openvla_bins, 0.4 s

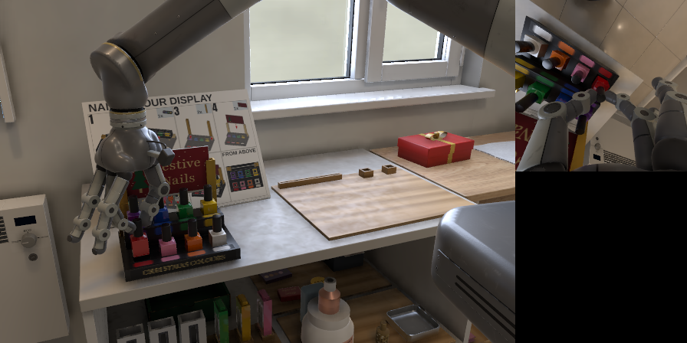R -222 88 801, -2 95 32, -64 24 -73, 10, tips 0 -18 175, 30 95 176, 0 15 178, -30 103 173. Camera 1260, -1 -94 -34

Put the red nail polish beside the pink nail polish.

129 131 130 127 129 130 0 128 128 128 128 128 128 128 128 128 128 128 128
